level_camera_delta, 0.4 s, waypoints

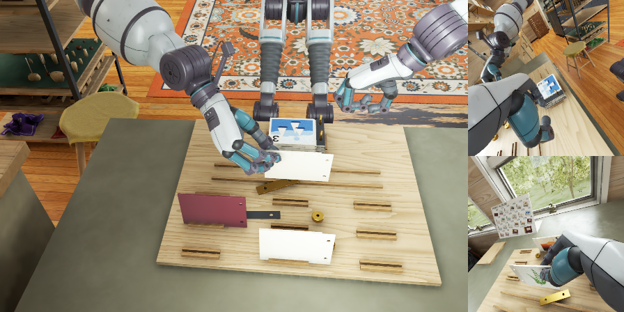R 43 621 635, 77 64 -1, -13 14 -98, 0, tips 21 48 153, 30 68 154, 5 68 155. L 267 652 795, -2 100 0, 100 2 -9, 13, tips 24 -35 133, 26 -82 136, 9 -55 92. Base. Camera 772, -4 70 71, 100 5 0

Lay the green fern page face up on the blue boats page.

R504480546549501496501t501513495i500492497m501496498 L522498504501503498501t500501500i500500500m500500500 B500500500
